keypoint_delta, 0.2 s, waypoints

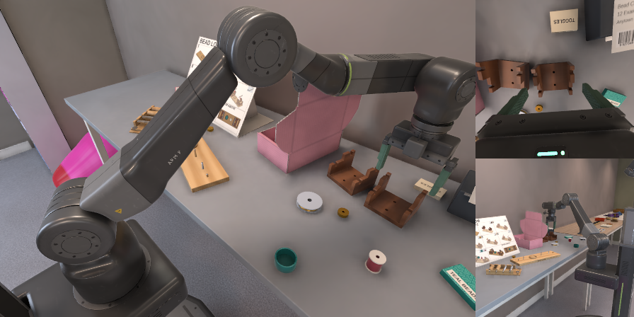R 380 406 460, 0 100 0, 62 0 -78, 110. Base. Camera 514, -2 59 80, 100 3 0

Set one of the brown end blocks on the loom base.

R499505500
